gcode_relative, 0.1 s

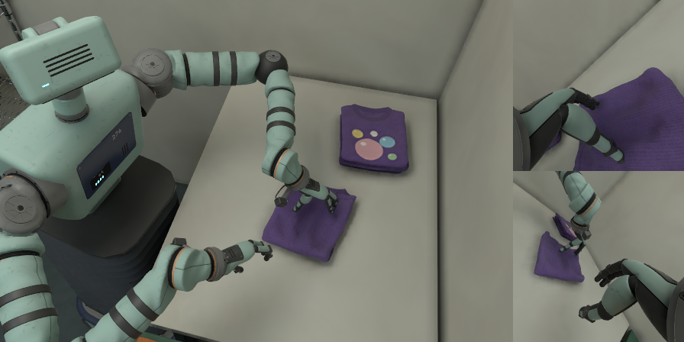R 498 -46 150, 21 27 -94, 58 74 34, 49, tips 13 9 105, 18 70 105, 3 70 105. L 554 202 58, 0 0 -100, -89 -45 0, 81, tips 12 9 104, 18 -86 105, 3 -87 106. Base. Camera 695 -429 1018, -27 55 -79, 90 44 0

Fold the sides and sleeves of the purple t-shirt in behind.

T1 G91 G1 X0.0 Y0.0 Z0.0 A0.0 B0.0 C0.0 S49.1
T2 G91 G1 X0.1 Y0.0 Z-2.6 A0.0 B0.0 C0.0 S80.4
